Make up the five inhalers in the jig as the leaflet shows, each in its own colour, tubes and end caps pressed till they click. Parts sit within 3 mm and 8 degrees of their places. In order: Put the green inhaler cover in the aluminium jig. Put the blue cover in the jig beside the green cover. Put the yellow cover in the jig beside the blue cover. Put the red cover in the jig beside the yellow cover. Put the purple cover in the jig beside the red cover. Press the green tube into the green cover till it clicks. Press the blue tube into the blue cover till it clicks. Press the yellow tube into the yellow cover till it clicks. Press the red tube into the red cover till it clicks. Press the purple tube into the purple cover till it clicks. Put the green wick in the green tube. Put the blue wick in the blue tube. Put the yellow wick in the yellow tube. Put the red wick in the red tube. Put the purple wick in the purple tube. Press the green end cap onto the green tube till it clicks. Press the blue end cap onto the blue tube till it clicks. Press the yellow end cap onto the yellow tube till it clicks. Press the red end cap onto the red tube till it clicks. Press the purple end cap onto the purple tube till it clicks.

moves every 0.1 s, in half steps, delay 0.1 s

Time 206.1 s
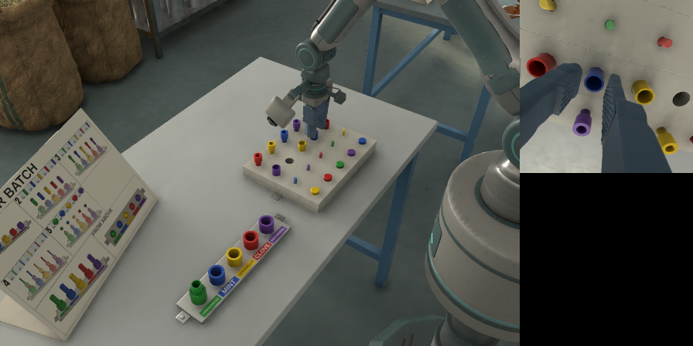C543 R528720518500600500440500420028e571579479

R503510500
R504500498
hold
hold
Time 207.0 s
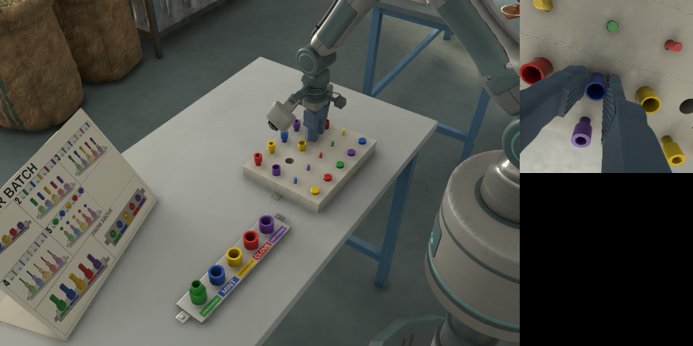C543 R528721518500600500440500420021e570580480

hold
R501498499500500500492
hold
hold
R500482497
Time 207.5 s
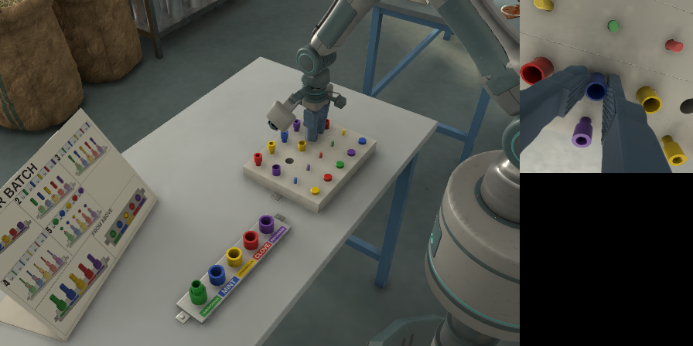C543 R528721518500600500440500420021e571580480

R501464496
R500440494
R497426486
R480430457
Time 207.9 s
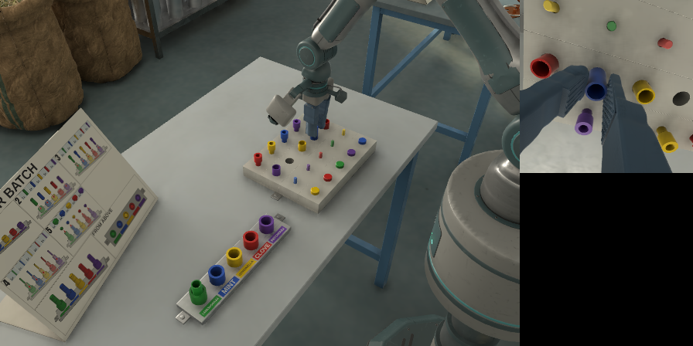C543 R528713518500600500440500420021e574573476

R462448426
R451472407
R449488400
R449496400
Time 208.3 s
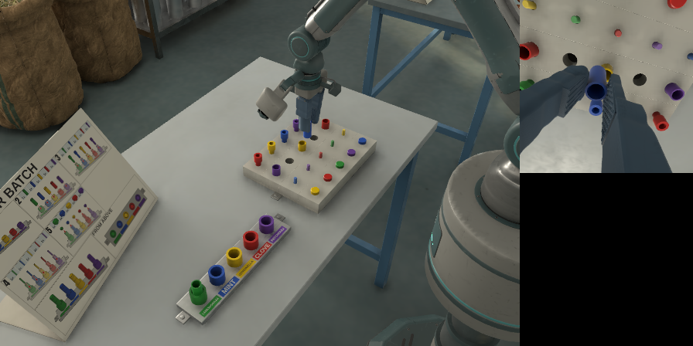C543 R521704505500600501440501420021e573569467

R449496400
R448498398
R448498398
R449498400496500502500
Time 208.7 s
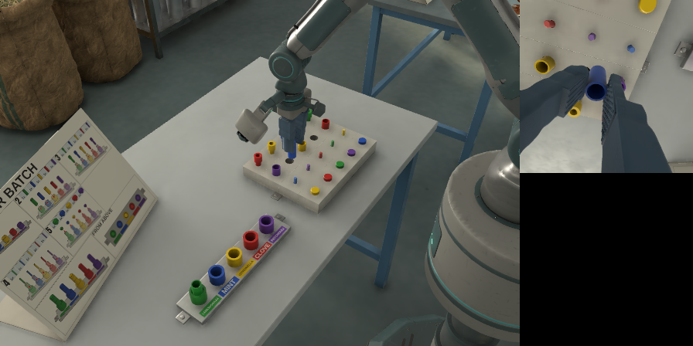C543 R510704484500600501440501420021e568568456

R449498400
R449498400
R449498400
R449498400
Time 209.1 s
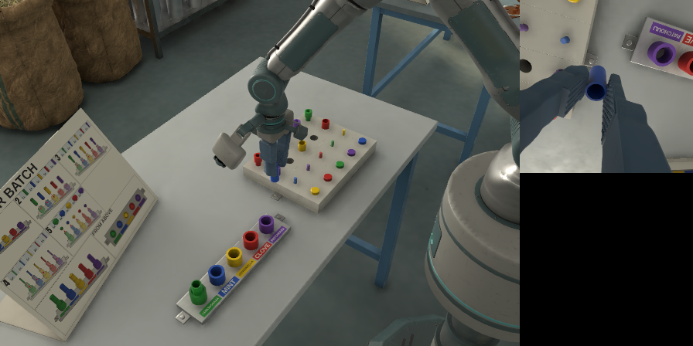C543 R498704460500600500440500420021e561570443

R449498402
R449498402
R450498401
R449498400
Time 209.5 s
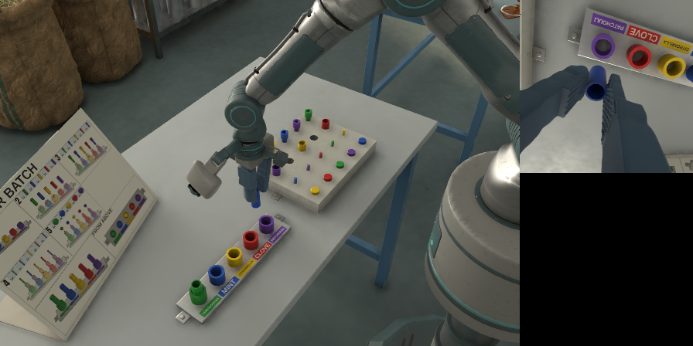C543 R487704439500600500440500420021e555574432

R449498402
R449498402
R452502405
R458510413
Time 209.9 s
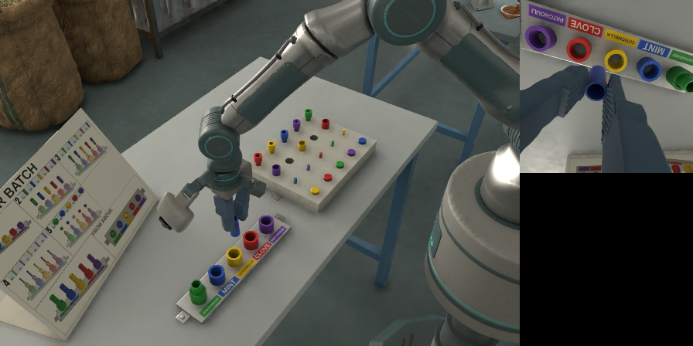C543 R476704417500600500440500420021e549581421

R463520429497500503500
R476526455
R489526479
R500514494
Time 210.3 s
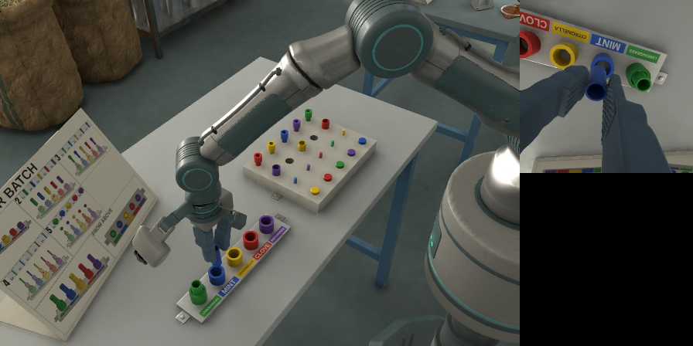C543 R469708405500600499440499420021e545587416

R503502500
hold
hold
R501498501
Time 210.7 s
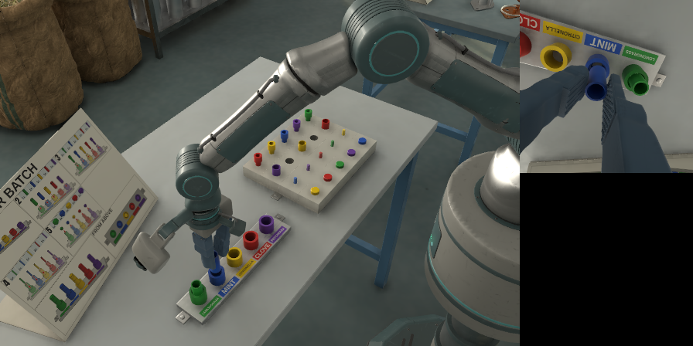C543 R468711404499600499440498420021e544588415

hold
R503498503
R504496504
hold
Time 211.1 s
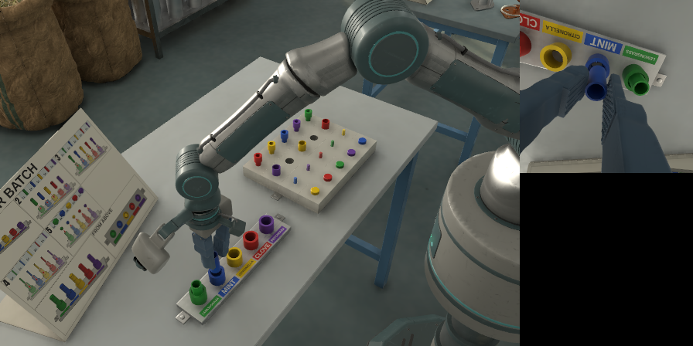C543 R468711404499600499440499420021e544588415

R503496503
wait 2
R501506501
R501512501499500501500
R501516501
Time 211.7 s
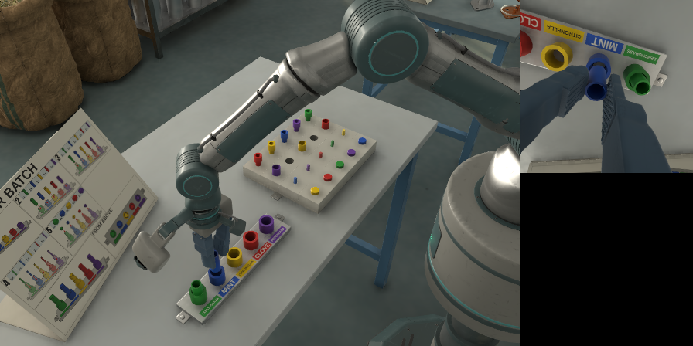C543 R468712404499600499440499420021e544589416

R504516501
R504524501
R503530500
R501526501
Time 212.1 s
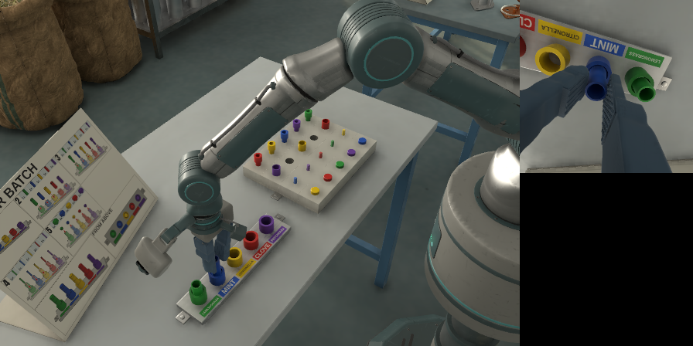C543 R469717404499600498440498420021e542592415

R503514500500500503500
R503502500
R503498500
hold
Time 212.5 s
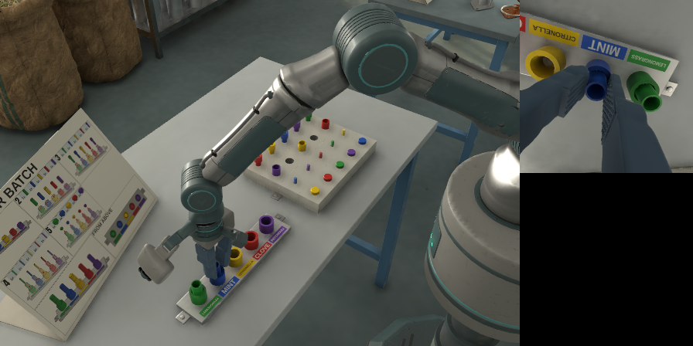C543 R468720404498600498440497420021e541593415

hold
R503498503500500500510
R503498503500500500507
hold
hold
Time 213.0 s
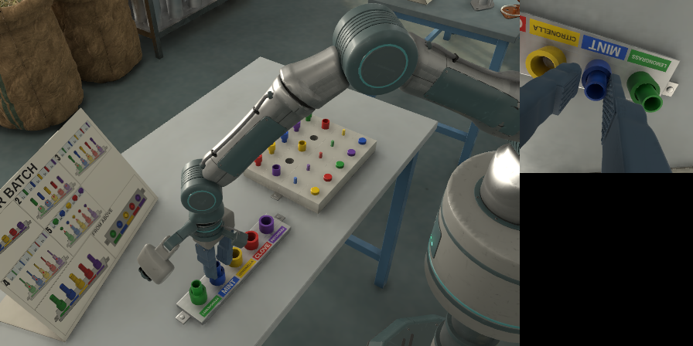C543 R468720404498600498440498420028e541593415

R503496500
hold
hold
hold
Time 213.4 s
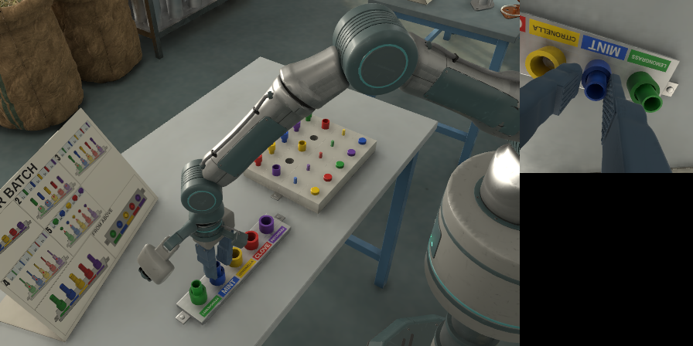C543 R468720404498600498440498420028e541593415

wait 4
R503496500
hold
hold
hold
R503476500
R503456503
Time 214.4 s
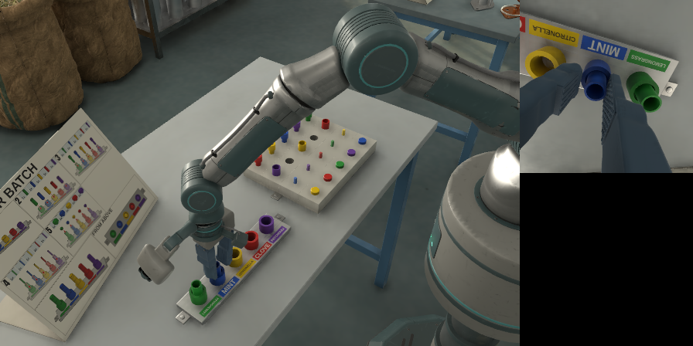C543 R469720404498600498440498420028e542592415

R513442524
R528446552
R540462579
R549484593501500499500
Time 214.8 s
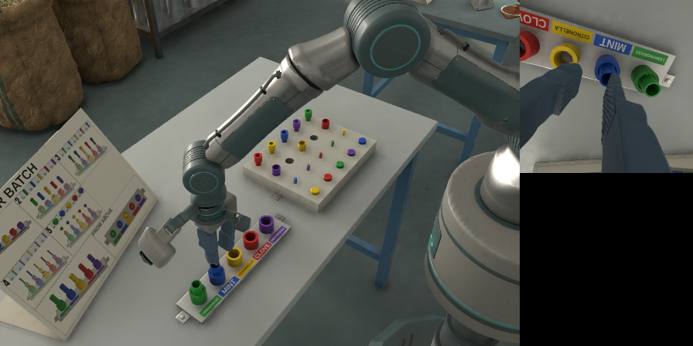C543 R472709411498600498440497420028e548583421

R552496599
R552498599
R552498602501500499500
R554500600
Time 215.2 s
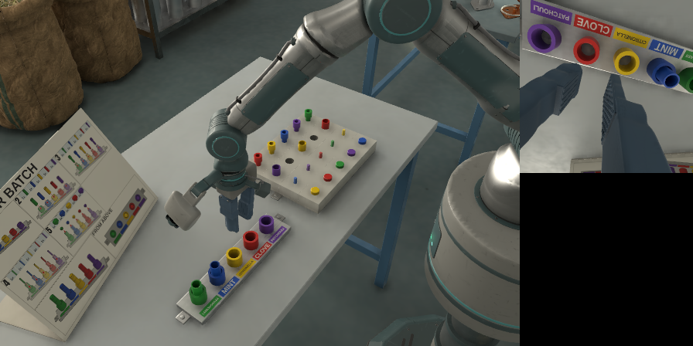C543 R482708432498600498440498420028e553577432

R554500600
R554500600
R551498600501500499500
R552498599
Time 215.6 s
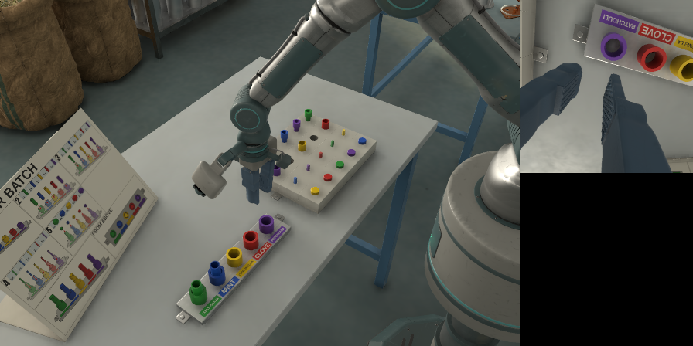C543 R492709451498600498440498420028e556574440

R552498599
R554498600
R554500600504500498500
R552500599
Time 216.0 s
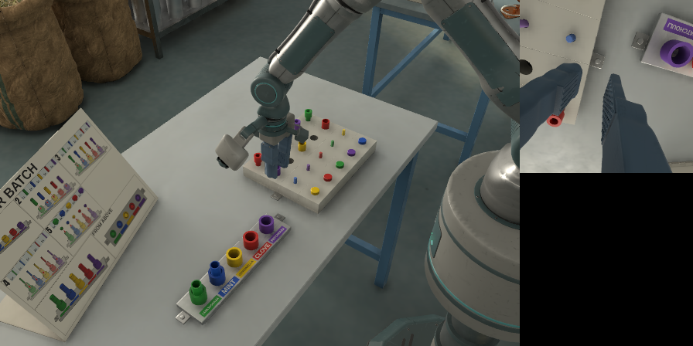C543 R503709474499600498441498420028e563572454

R551500598
R551500598
R548506589
R542510575
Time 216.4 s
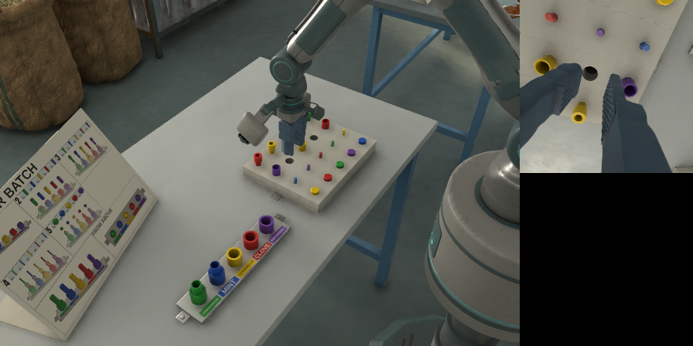C543 R513709493499600499441499420028e567572463

R528514552
R518514531
R507510513
hold
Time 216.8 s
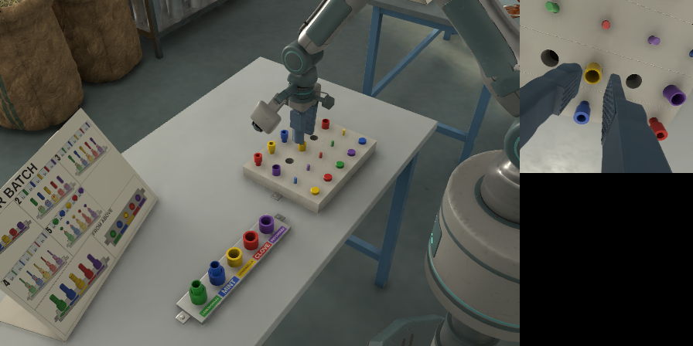C543 R519713506499600499441499420028e569575471

hold
R500496497501500499500
hold
hold
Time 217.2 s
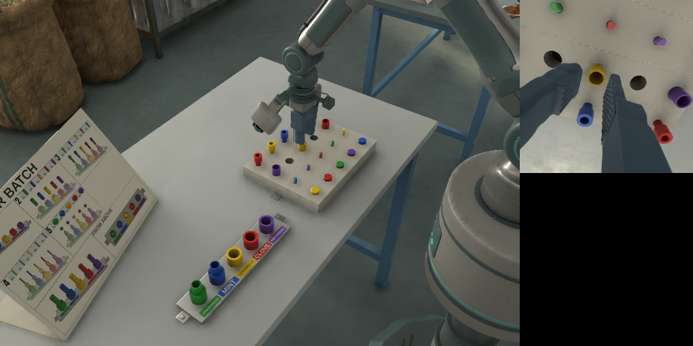C543 R519713506500600500441500420028e568575470

R503498497
hold
R501500499
R501504499
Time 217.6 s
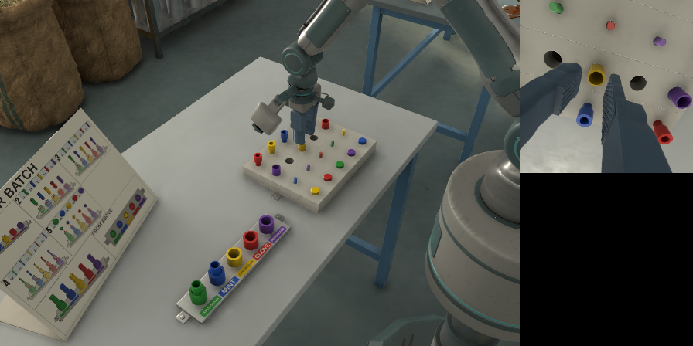C543 R519713506500600500441500420028e568575470

R501508499
R501508499
R501506499
R501504499
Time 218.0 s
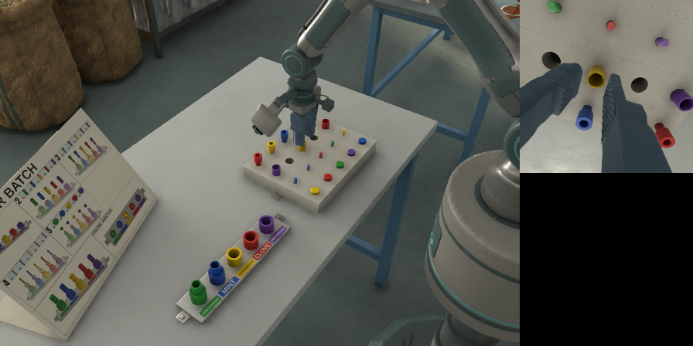C543 R519715506500600500441500420028e568576471

R503512497
R503526500
R504530501
R503518503
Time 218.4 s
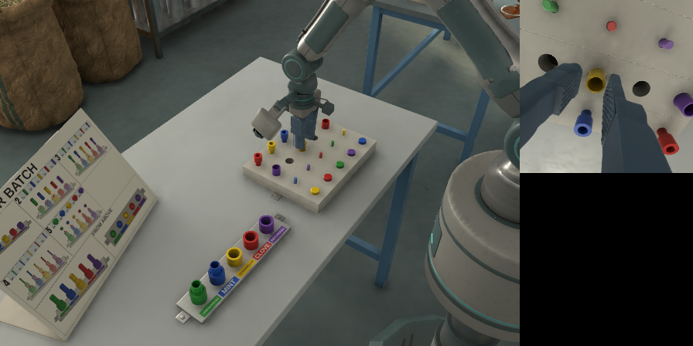C543 R519720506500600500440500420028e566579473

R503506500
hold
hold
R504498498500500500486
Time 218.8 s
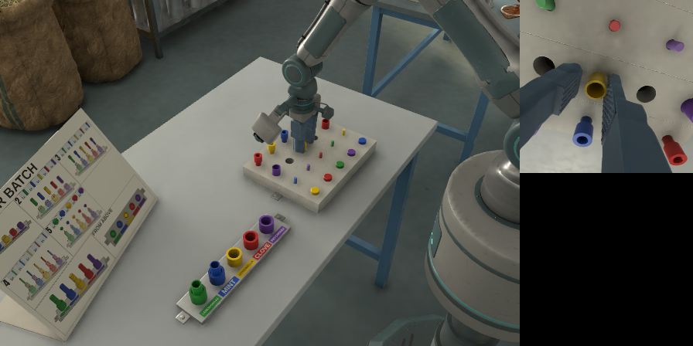C543 R519721506500600500441500420028e565580473

hold
hold
hold
hold
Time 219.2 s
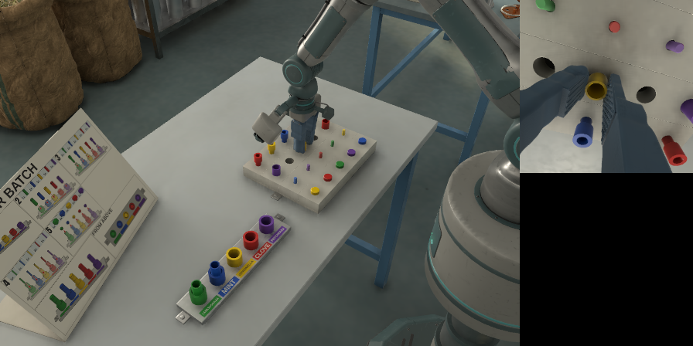C543 R520721506500600500440500420021e565580473

R501498499500500500493
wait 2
R501484499
R501466499
R503442497
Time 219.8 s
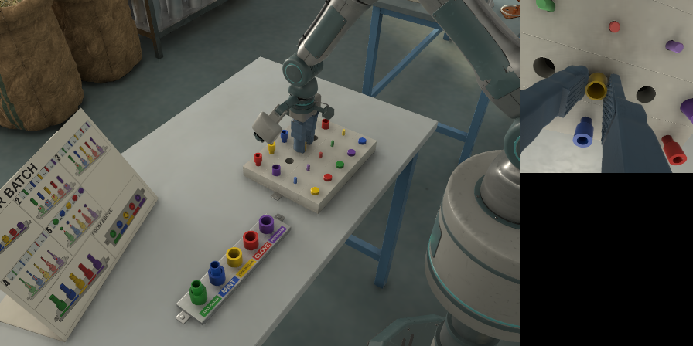C543 R519720506500600499440499420021e567578472

R498428490
R483430462
R468446432
R459470409
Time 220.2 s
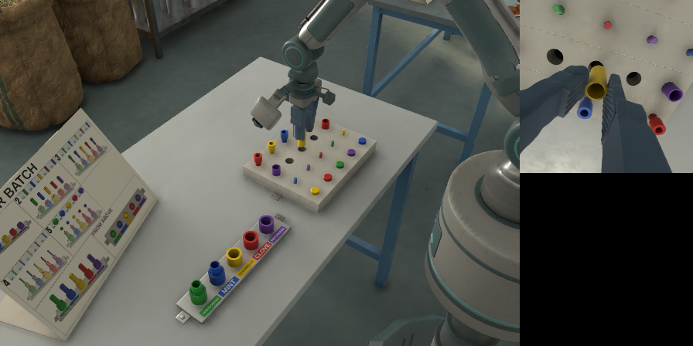C543 R517706502500600500440500420021e570570464

R456486401
R455496399
R455496402
R455498402497500503500
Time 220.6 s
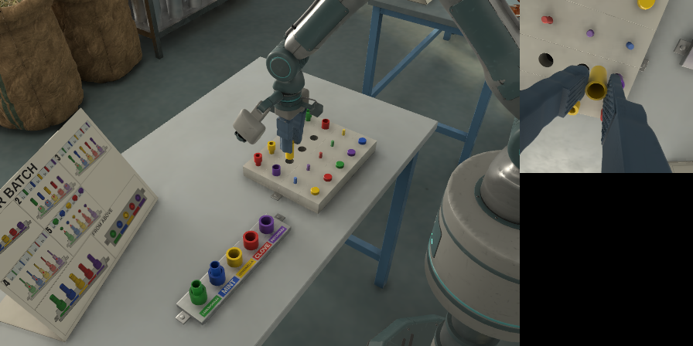C543 R508704481501600500440501420021e566569453

R455498402
R455498402
R458498402
R458498402
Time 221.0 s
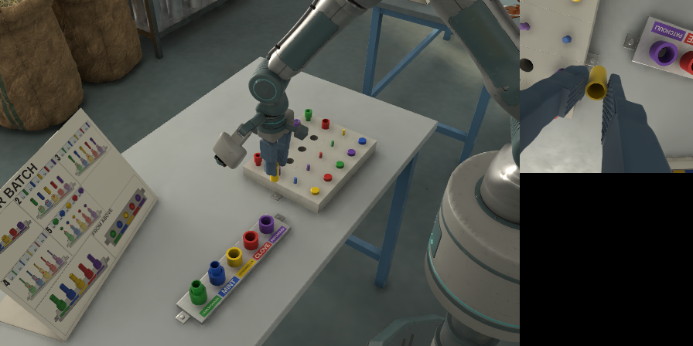C543 R499704463500600500440500420021e562569446

R456498404
R456498404
R456498404496500502500
R456498404
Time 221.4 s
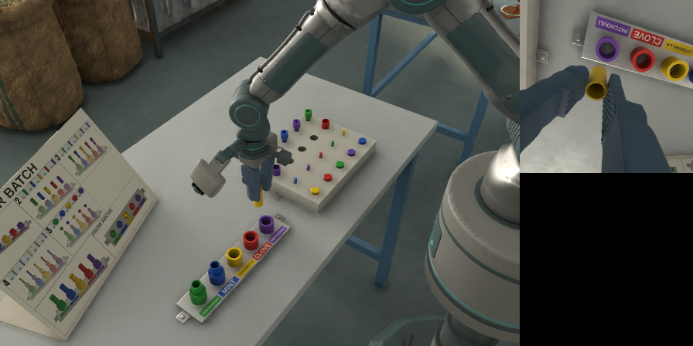C543 R489704440500600500440500420021e556573433

R458502405
R462512415
R470520430
R480526457
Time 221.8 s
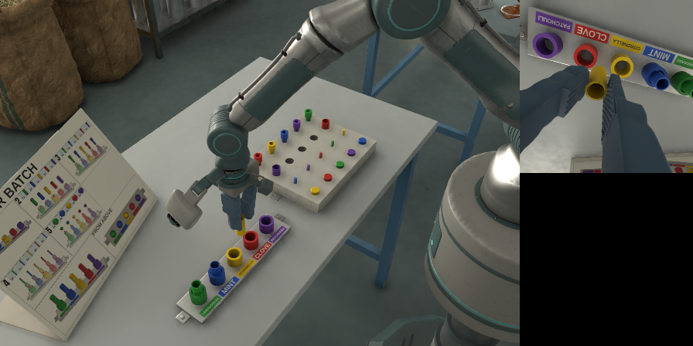C543 R480706421500600499440499420021e551579423

R492524479
R500514494
hold
hold
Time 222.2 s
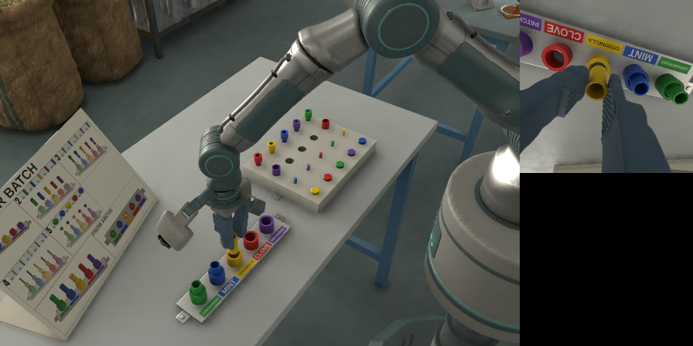C543 R478710416499600498440498420021e549581422

R503498503
hold
hold
R501504501501500499500
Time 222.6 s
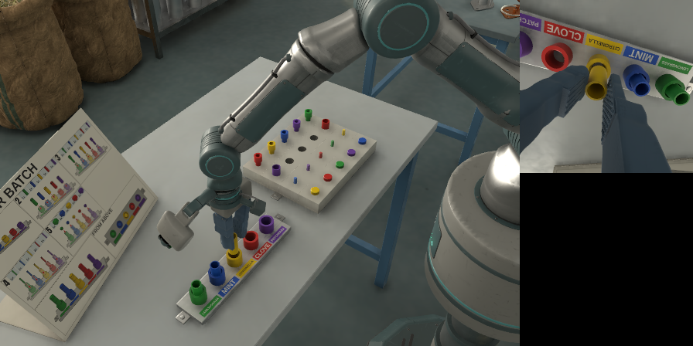C543 R478711416499600498440498420021e549581422

R503512503503500497500
R503516503
R501516501
R503524500
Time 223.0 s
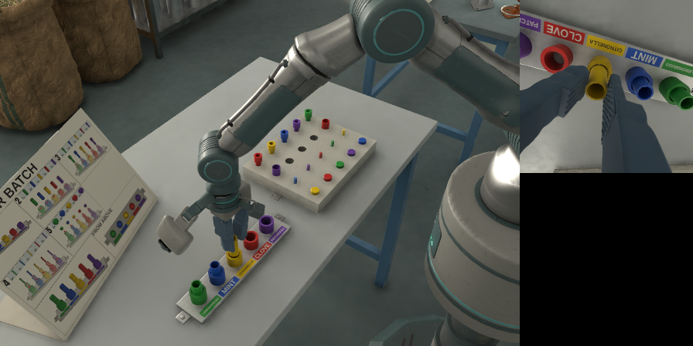C543 R478713416501600500440500420021e547583422

R503530500
R501524501
R501514501
hold
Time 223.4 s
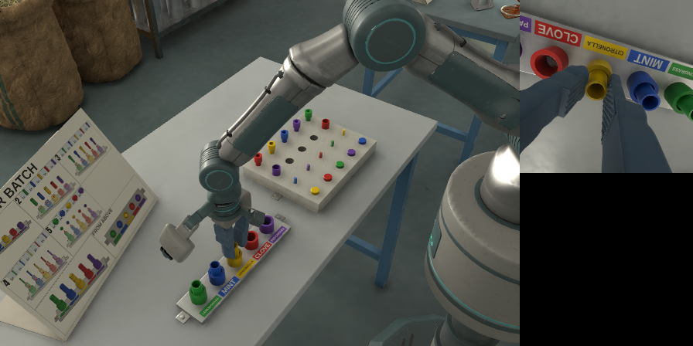C543 R477719416501600500440500420021e545587421

hold
hold
R503498500500500500510
R503498500500500500507
hold
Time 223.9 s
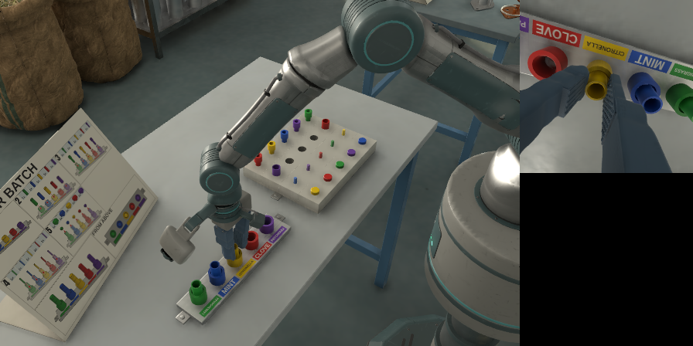C543 R478720416501600500440500420022e544587421

hold
hold
hold
R501476501
R503454503
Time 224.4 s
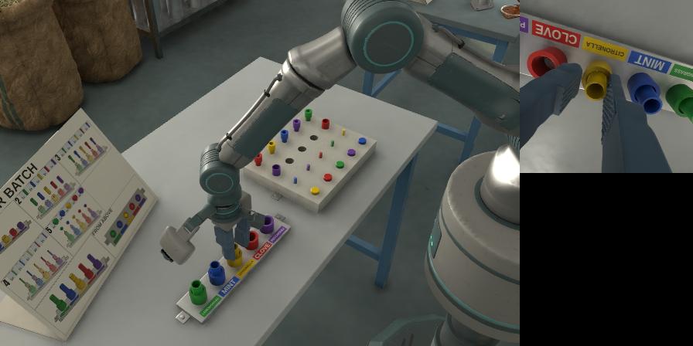C543 R478720416501600500440500420028e545587421

R515442525
R531448554
R545464581
R551484595
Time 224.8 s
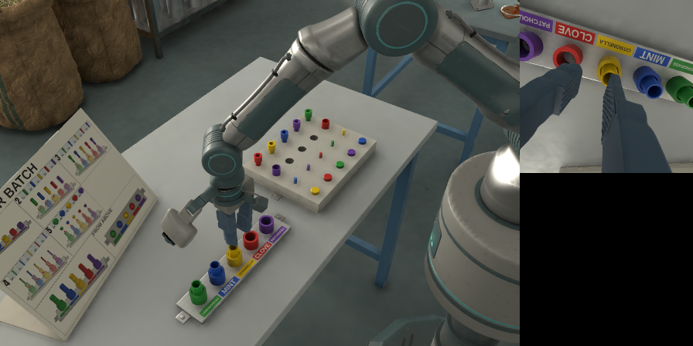C543 R480710422500600500440500420028e550580424

R554496600
R555498602
R557498600
R558500602
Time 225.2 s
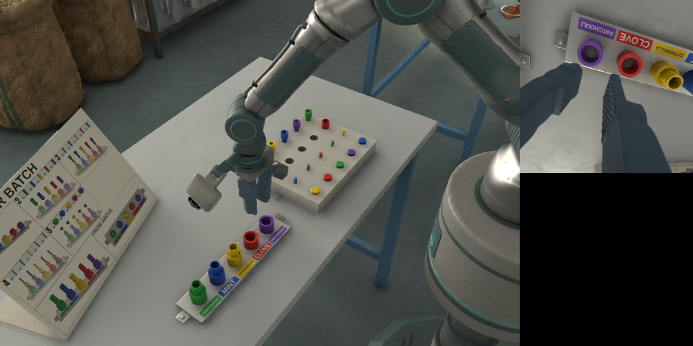C543 R491708442500600499440499420028e555574435

R555500602
R555498602
R555498602503500500500
R555500602
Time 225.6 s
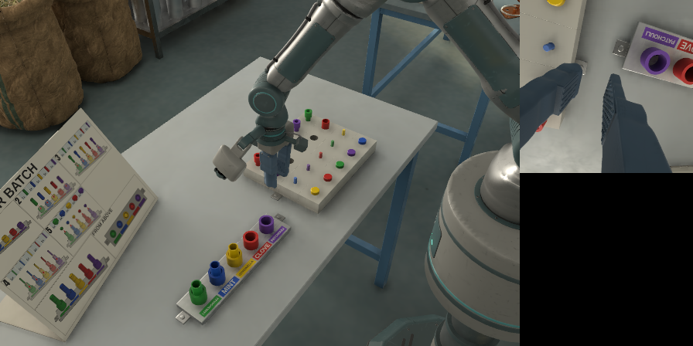C543 R503709466500600499440499420028e562571450

R557500600
R554498600
R554498600
R555500599
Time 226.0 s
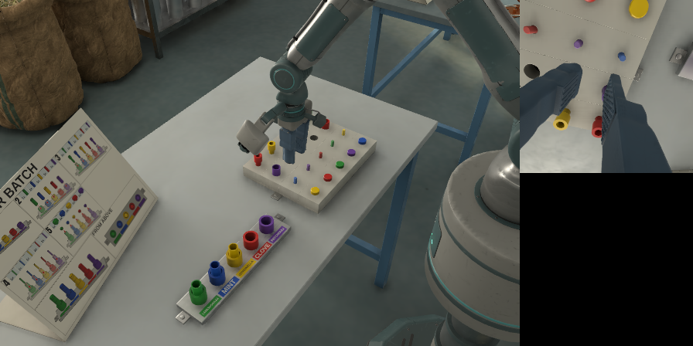C543 R515709488500600499440499420028e568570461

R555500599
R554500600
R554500600
R554500597
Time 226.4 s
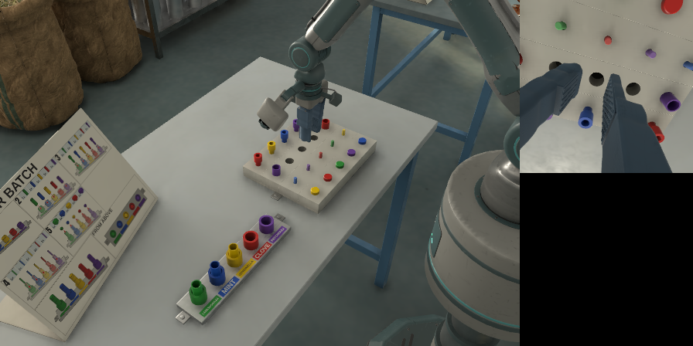C543 R526710509500600499440499420028e574572473

R551504589
R542508575
R528514552503500500500
R516516529
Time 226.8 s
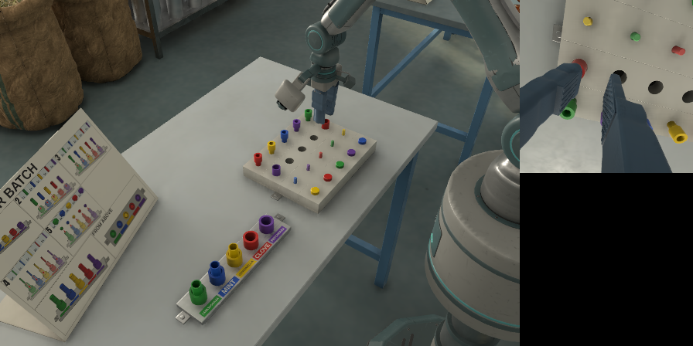C543 R535711527500600499440499420028e579575482

R509510511
hold
hold
hold
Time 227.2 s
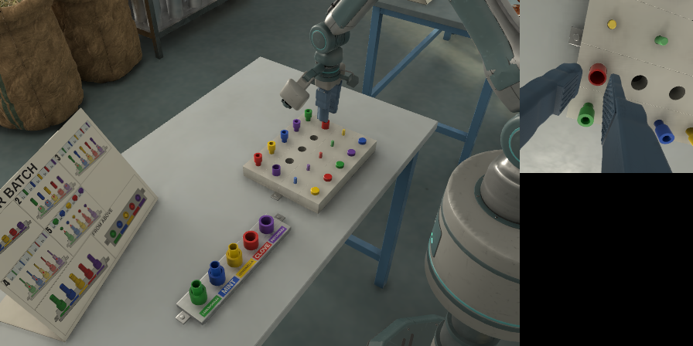C543 R537713530500600500440500420028e579576484

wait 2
R498498496
R500498494
R500498494
hold
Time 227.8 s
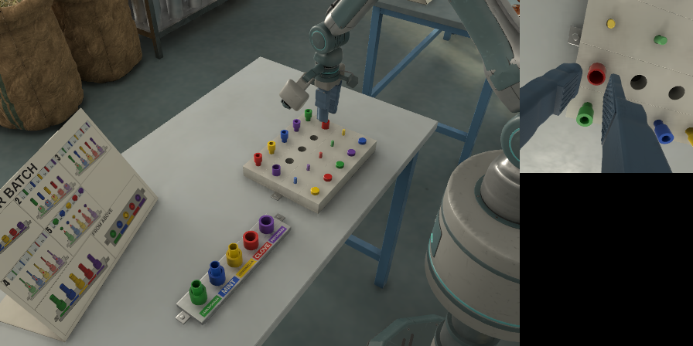C543 R537714530500600500440500420028e578576483

hold
hold
R503508497
R503518497
R503530497
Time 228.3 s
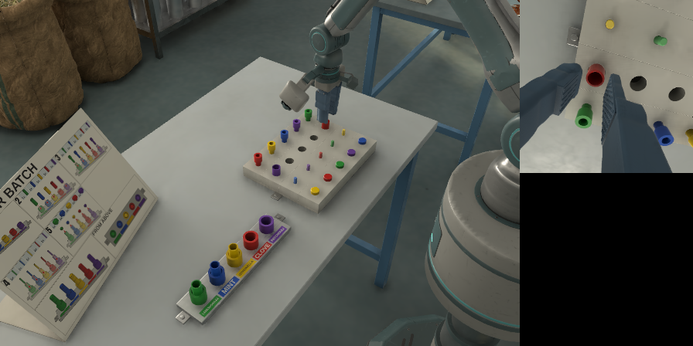C543 R537716530500600500440500420028e578578484

R503534500
R503526500
R503512500
hold
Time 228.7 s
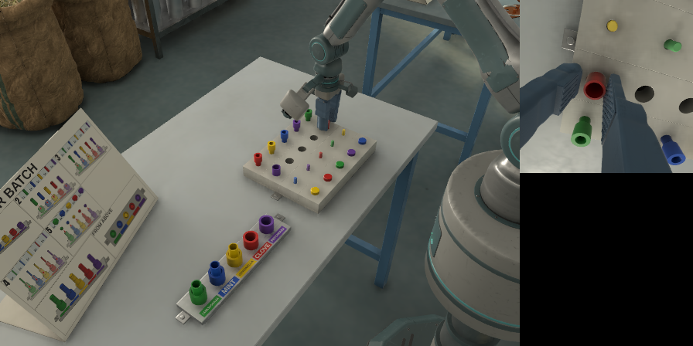C543 R537722530500600500440500420028e576581487

hold
R501496499500500500486
hold
hold
